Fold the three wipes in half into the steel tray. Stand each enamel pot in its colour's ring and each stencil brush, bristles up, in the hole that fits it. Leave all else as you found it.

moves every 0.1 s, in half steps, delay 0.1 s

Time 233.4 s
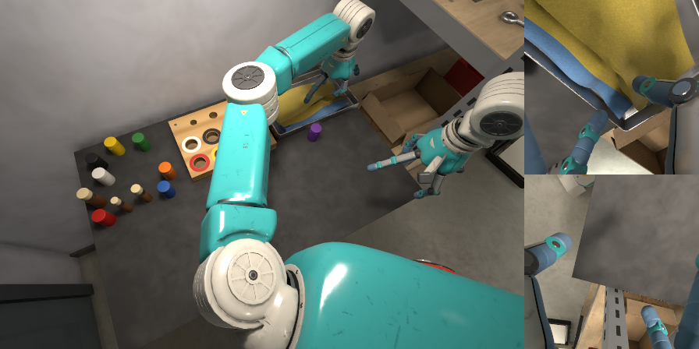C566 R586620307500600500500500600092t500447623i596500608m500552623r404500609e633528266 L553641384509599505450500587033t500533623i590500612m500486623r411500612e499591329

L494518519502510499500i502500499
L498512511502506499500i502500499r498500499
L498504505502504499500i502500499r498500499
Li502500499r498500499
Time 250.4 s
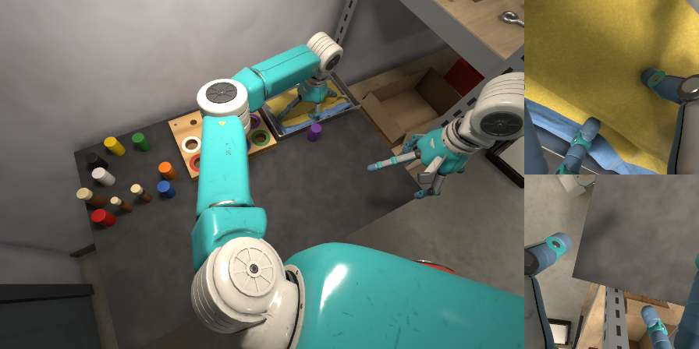C566 R586620307500600500500500600092t500447623i596500608m500552623r404500609e633528266 L539658378502600504456497590054t500542623i599500606m500474621r402500606e485599327

Lm500486502
Lm500486502
hold
hold
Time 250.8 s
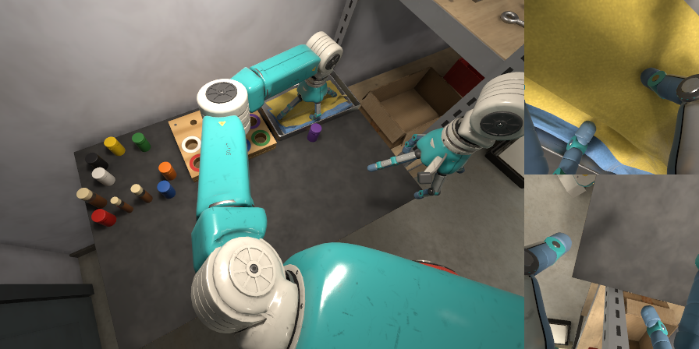C566 R586620307500600500500500600092t500447623i596500608m500552623r404500609e633528266 L539658378502600504456498590060t500542623i599500606m500468621r402500606e485599327

hold
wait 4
L499492498
L500486496
L501476497
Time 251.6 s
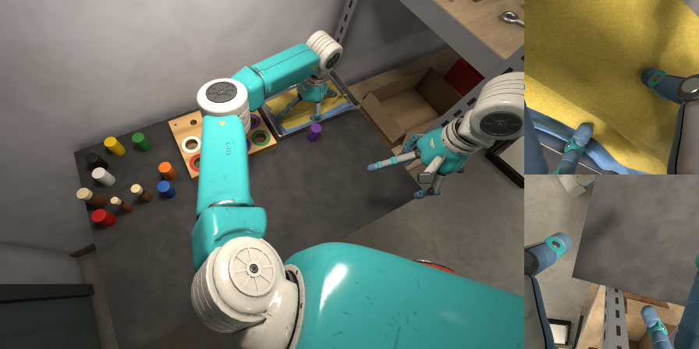C566 R586620307500600500500500600092t500447623i596500608m500552623r404500609e633528266 L539657378502600503456498590068t500543623i599500606m500462623r402500606e485599327

L497464499500498500500
L490458497500492500500
L490474497498492501500
L495490498
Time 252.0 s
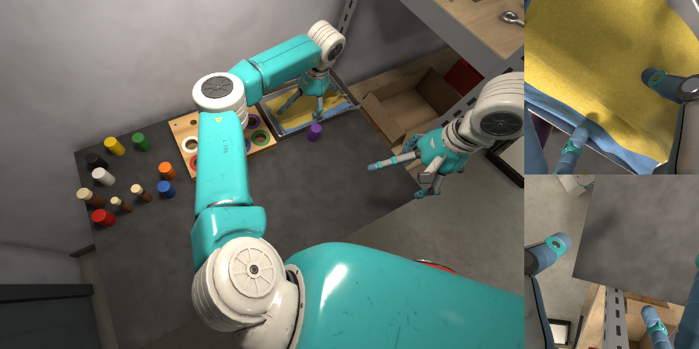C566 R586620307500600500500500600092t500447623i596500608m500552623r404500609e633528266 L537650378501600503452498588070t500543623i599500606m500459623r402500606e484595327

L499496498
hold
L495494498500498500500
L490488495500496500500
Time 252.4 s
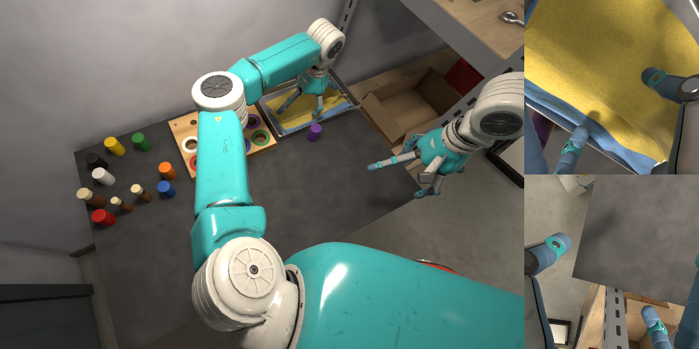C566 R586620307500600500500500600092t500447623i596500608m500552623r404500609e633528266 L537650377501600502452499588070t500543623i599500606m500459623r402500606e483595327

L482482492500492500500
L475476490498488501500
L467470491498486501500
L465468492498484501500
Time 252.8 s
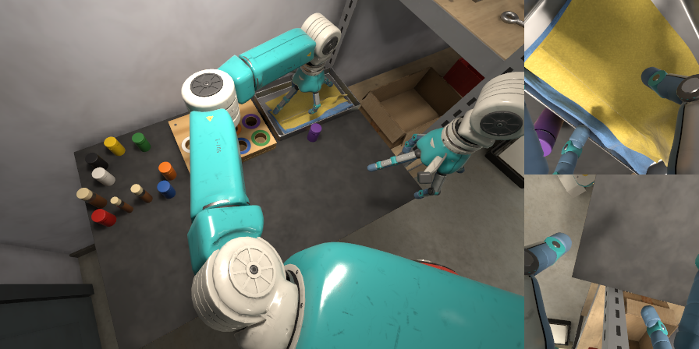C566 R586620307500600500500500600092t500447623i596500608m500552623r404500609e633528266 L532645376501600502445499583070t500543623i599500606m500459623r402500606e478593327

L464472494498482501500
L464476494496482501500
L464478496498482501500
L466482500500480500500
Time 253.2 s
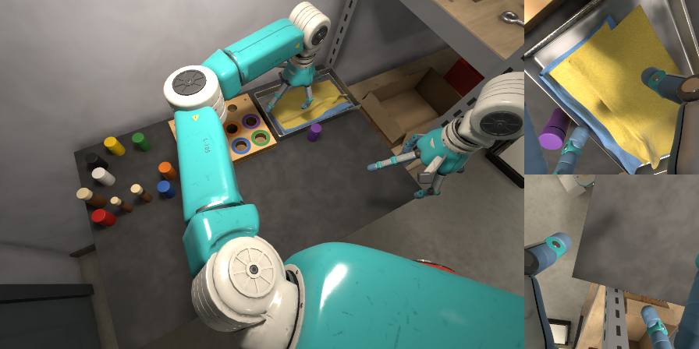C566 R586620307500600500500500600092t500447623i596500608m500552623r404500609e633528266 L524640375500600500434500575070t500543623i599500606m500459623r402500606e472590325

L467484502500480500500
L467484502500480500500
L469486503500480500500
L474490505500484500500
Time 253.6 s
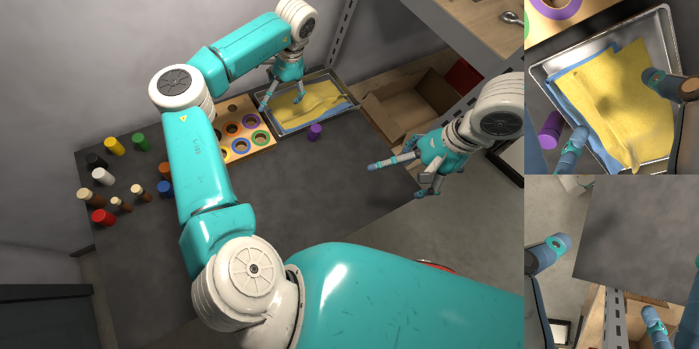C566 R586620307500600500500500600092t500447623i596500608m500552623r404500609e633528266 L517638376500600500423500564070t500543623i599500606m500459623r402500606e467589324

L481494505500488500500
L486496503500490500500
L492496501
L496496501500498500500
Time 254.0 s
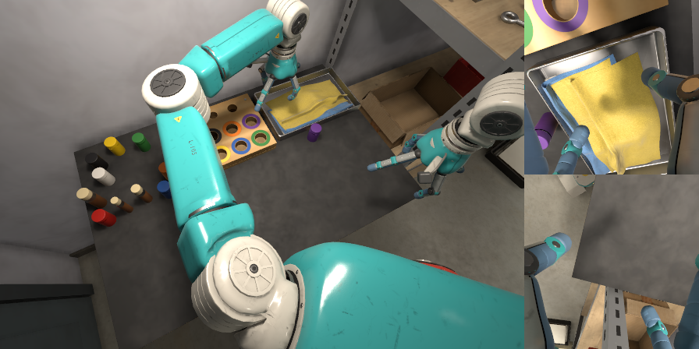C566 R586620307500600500500500600092t500447623i596500608m500552623r404500609e633528266 L514637377500600500418500558070t500543623i599500606m500459623r402500606e466588323

hold
hold
Lt500508500i492500506m500489500r508500506
Lt500521500i464500517m500478500r536500517
Lt500526500i474500516m500472500r526500516
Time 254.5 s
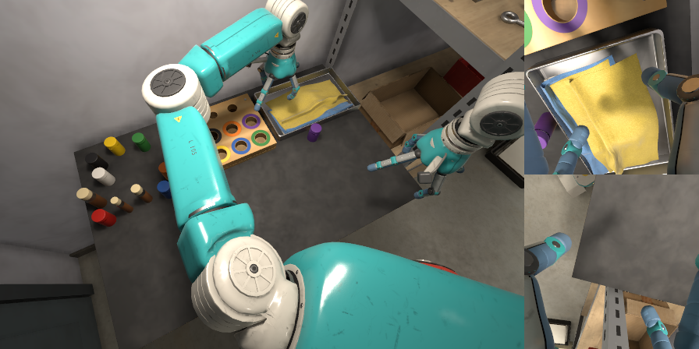C566 R586620307500600500500500600092t500447623i596500608m500552623r404500609e633528266 L514637377500600500418500558079t500547623i594500610m500454624r406500609e466588323

Lt500522500i484500510m500477500r516500510
Lt500510500i498500503m500487499
Lt500503500m500495499
Lt500502499
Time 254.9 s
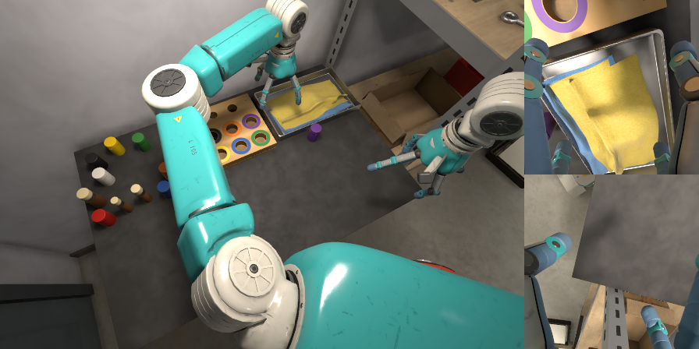C566 R586620307500600500500500600092t500447623i596500608m500552623r404500609e633528266 L514637377500600500418500558126t500571624i574500623m500428623r427500623e466588323

hold
Lt500501500
hold
L501498497498498501500
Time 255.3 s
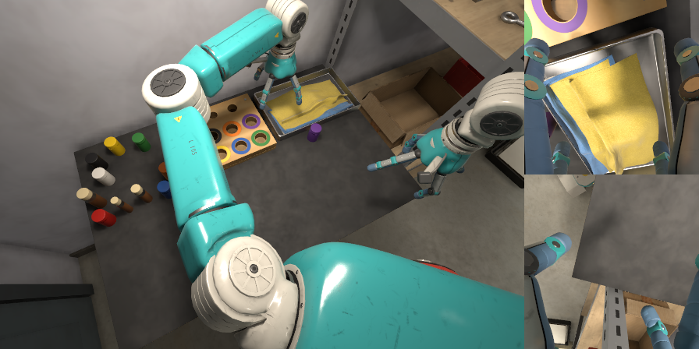C566 R586620307500600500500500600092t500447623i596500608m500552623r404500609e633528266 L514637377500600500418500558126t500573623i573500623m500427623r427500623e466588323

L506498498497496499500
L511498500495494498500
L516498503493492498500
L518502504492488496500
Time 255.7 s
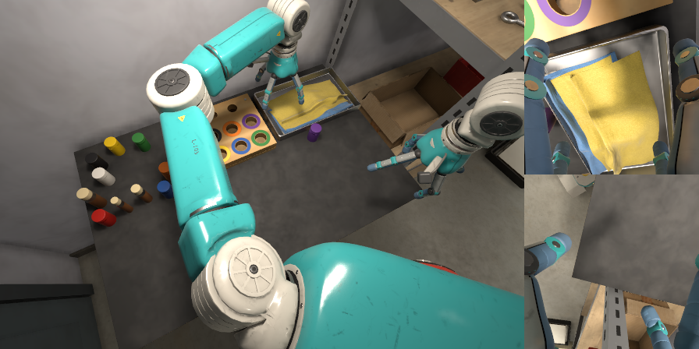C566 R586620307500600500500500600092t500447623i596500608m500552623r404500609e633528266 L516637378501600496416503554126t500573623i573500623m500427623r427500623e469589325

L518506504492486496500
L518508504490486497500
L518508504490484495500
L518510504490484495500
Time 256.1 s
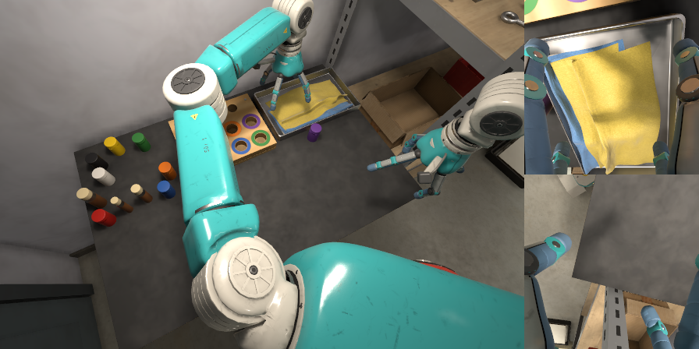C566 R586620307500600500500500600092t500447623i596500608m500552623r404500609e633528266 L520640379505599489410509544126t500573623i573500623m500427623r427500623e475590326

L516514503490486495500
L514516503490486497500
L515516505490486497500
L515518505490486495500
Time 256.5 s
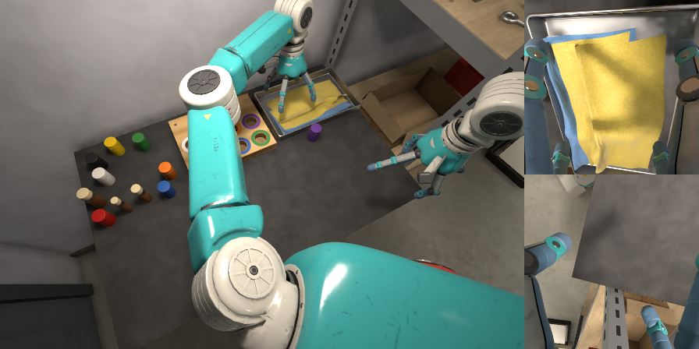C566 R586620307500600500500500600092t500447623i596500608m500552623r404500609e633528266 L524644380509598482407514533126t500573623i573500623m500427623r427500623e481592327

L512518504490484495500
L510520505492486496500
L510522505495492498500
L510522505497496499500
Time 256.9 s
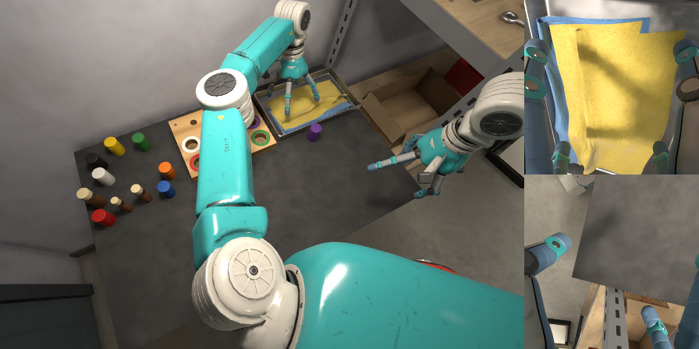C566 R586620307500600500500500600092t500447623i596500608m500552623r404500609e633528266 L527649381514596477404519522126t500573623i573500623m500427623r427500623e488595328

L508522504
L505520502
L503516501
L502508499
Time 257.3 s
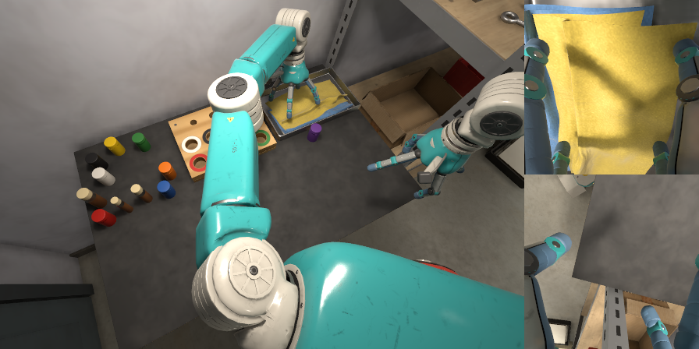C566 R586620307500600500500500600092t500447623i596500608m500552623r404500609e633528266 L528654382514596477404519522126t500573623i573500623m500427623r427500623e491597328

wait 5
L499498498
hold
L499500498
hold
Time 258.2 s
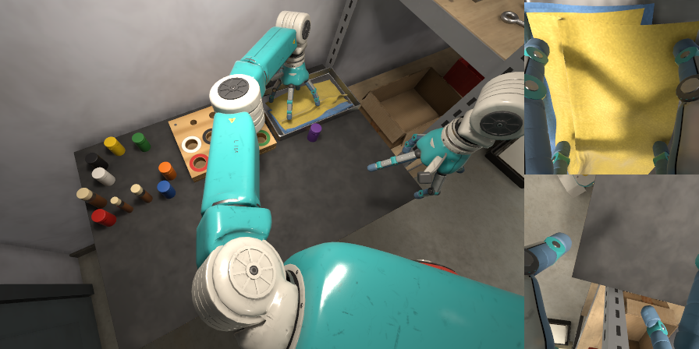C566 R586620307500600500500500600092t500447623i596500608m500552623r404500609e633528266 L528654382514596477404519522126t500573623i573500623m500427623r427500623e492597328

L501500497
hold
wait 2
L499498498
L499500498499500503500t500500499
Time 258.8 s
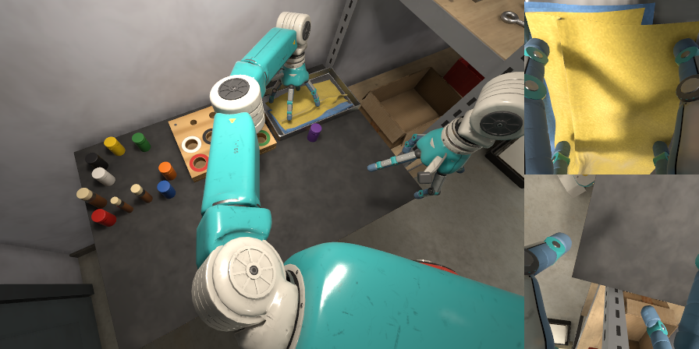C566 R586620307500600500500500600092t500447623i596500608m500552623r404500609e633528266 L528655382514596477404519522126t500573623i573500623m500427623r427500623e492597328

hold
L501498497
L500498496
L500498494t500500501
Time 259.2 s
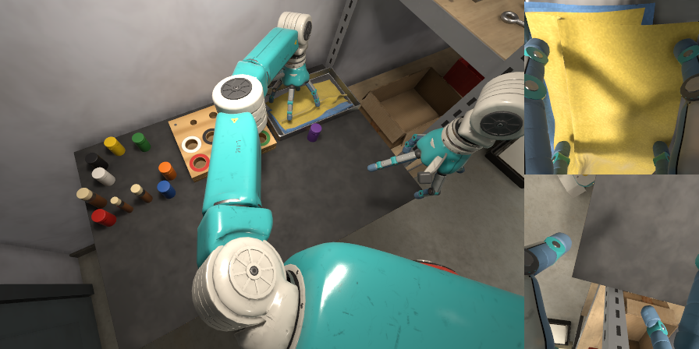C566 R586620307500600500500500600092t500447623i596500608m500552623r404500609e633528266 L528655382513596477404518522126t500573623i573500623m500427623r427500623e492597328

L501498491
L501498491
L502498493
L502498493t500499500
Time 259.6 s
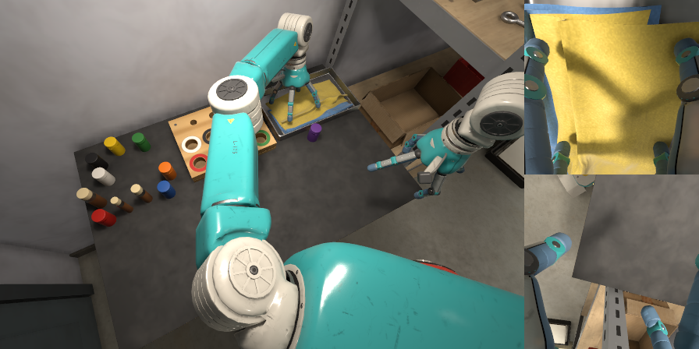C566 R586620307500600500500500600092t500447623i596500608m500552623r404500609e633528266 L529655380513596477404518522126t500573623i573500623m500427623r427500623e490598328

L504498492
L502498493r502500501
L502496493
hold
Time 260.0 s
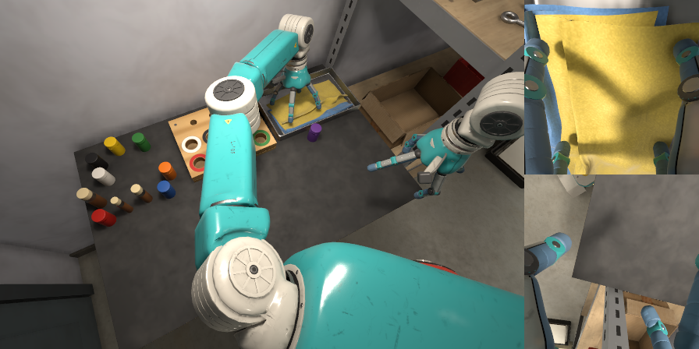C566 R586620307500600500500500600092t500447623i596500608m500552623r404500609e633528266 L529655379513596477404518522126t500573623i573500623m500427623r427500623e489598328

L499498498
Lr501500500
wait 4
Lt500501500
L499498498499500498500
Lr499500500
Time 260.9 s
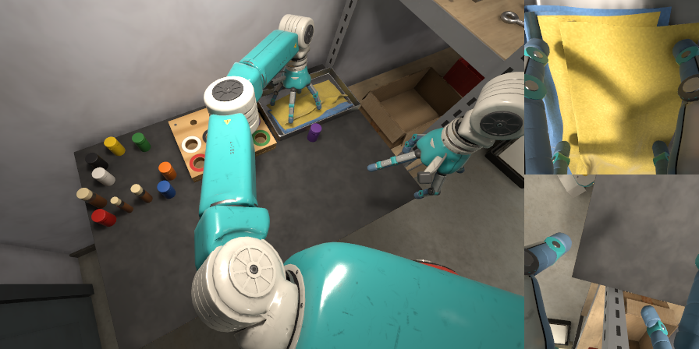C566 R586620307500600500500500600092t500447623i596500608m500552623r404500609e633528266 L529655379513596477404518522126t500573623i573500623m500427623r428500623e489598328

L499500498
L500500496
hold
L502498493t500499500r501500500
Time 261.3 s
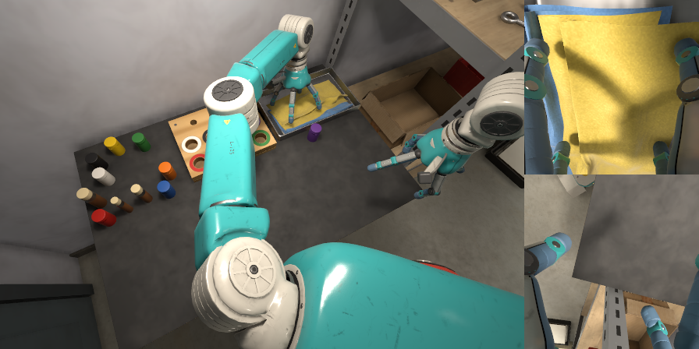C566 R586620307500600500500500600092t500447623i596500608m500552623r404500609e633528266 L529655379513596477404518522126t500574623i573500623m500427623r427500623e488598328

L501498491
L501498491
L502498493
L504498492
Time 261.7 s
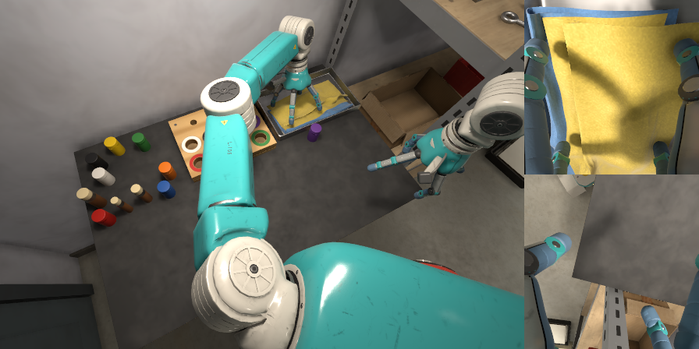C566 R586620307500600500500500600092t500447623i596500608m500552623r404500609e633528266 L530655378513596477404518522126t500573623i573500623m500427623r427500623e487599327

L504498492t500499500
L502498493
hold
Lr501500501
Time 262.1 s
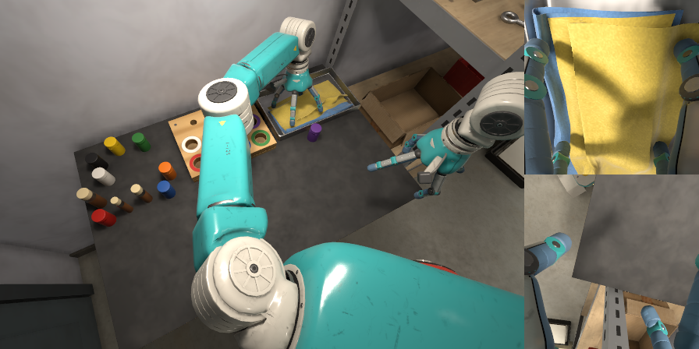C566 R586620307500600500500500600092t500447623i596500608m500552623r404500609e633528266 L530655376513596477404518522126t500573623i573500623m500427623r427500623e486599327

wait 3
L499498498
L499494498
L499490498500500500500t500500501
L499484498
L499478498
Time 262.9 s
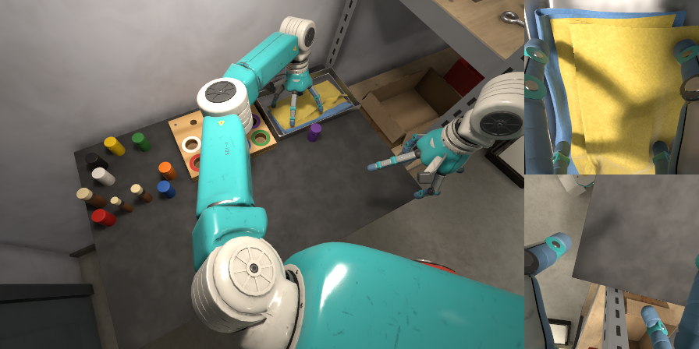C566 R586620307500600500500500600092t500447623i596500608m500552623r404500609e633528266 L530654376513596477404518522126t500573623i573500623m500427623r428500624e485598327

L499474498
L499472498t500500499r500500499
L499476498
L499482498
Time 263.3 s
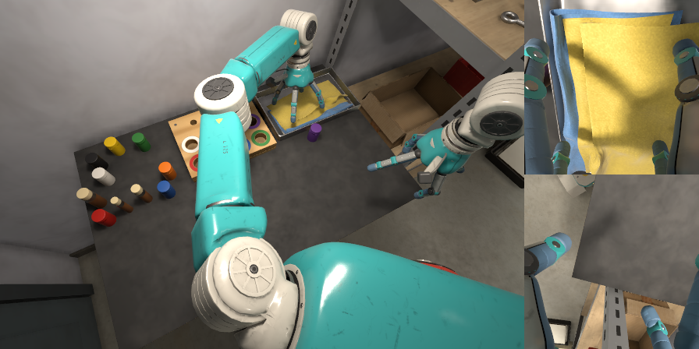C566 R586620307500600500500500600092t500447623i596500608m500552623r404500609e633528266 L530649376513596477404519522126t500572623i573500623m500427623r428500624e485596328

L499486498r499500500
hold
hold
hold
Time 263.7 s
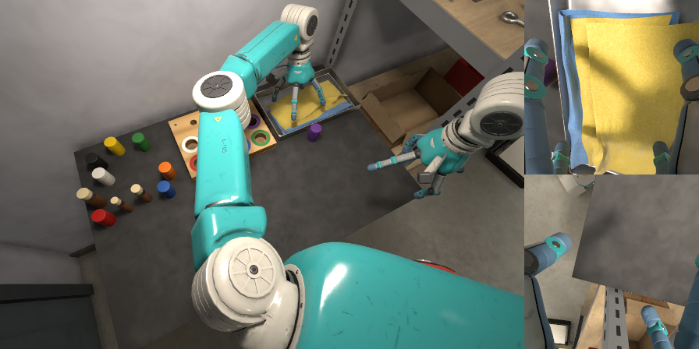C566 R586620307500600500500500600092t500447623i596500608m500552623r404500609e633528266 L530647376513596477404519522126t500573623i573500623m500427623r427500623e484595328

L501492497505500502500t500491500i492500500m500508500r508500500
L501486497508502504500t500487500i488500500m500512500r512500500
L500480496513502506500t500488500m500512500r511500500
L502476493516502509500t500492500i490500499m500511499r510500499
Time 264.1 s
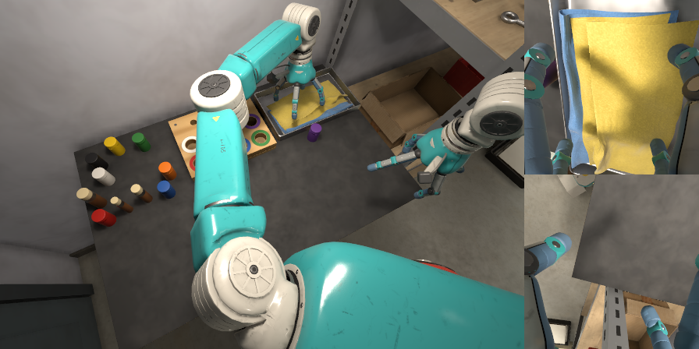C566 R586620307500600500500500600092t500447623i596500608m500552623r404500609e633528266 L530646376511597481404516523112t500563623i564500624m500437623r437500624e482594327

L505474490519502512500t500494500i490500499m500511499r511500499
L508472486524502512500t500495500i489500500m500512500r511500500
L508476482525502514500t500495500i488500500m500513500r512500500
L509480479525502514500t500494500i488500500m500513500r513500500
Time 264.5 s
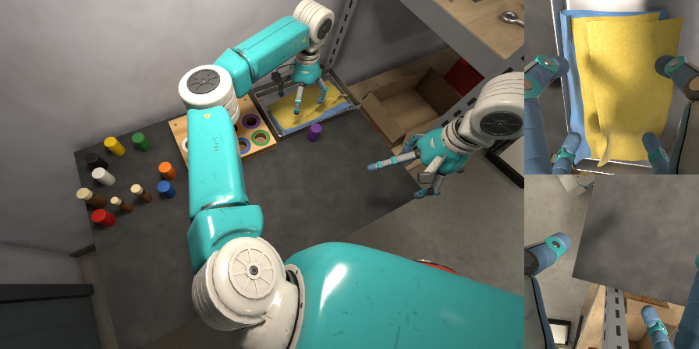C566 R586620307500600500500500600092t500447623i596500608m500552623r404500609e633528266 L531641375502600497404503526091t500555623i552500623m500450623r449500623e477590327

L511486479522502513500t500493500i488500500m500512500r512500500
L513490478517504511500t500492500i488500500m500510500r511500500
L514494474506504504500t500491500i495500500m500505500r505500500
L515498467495504498500t500492500i495500500m500504500r505500500
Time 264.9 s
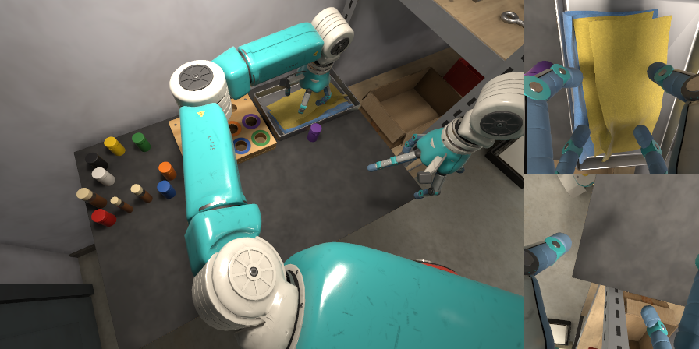C566 R586620307500600500500500600092t500447623i596500608m500552623r404500609e633528266 L534638370493599511405490528070t500546623i539500623m500463623r462500623e476589327

L520500456489502493500t500495500i498500500m500501500r501500500
L526500450489502493500t500493499i486500497m500513497r513500497
L526500450490504495500t500497500i498500500m500501500r501500500
L525500452492504495500t500495500
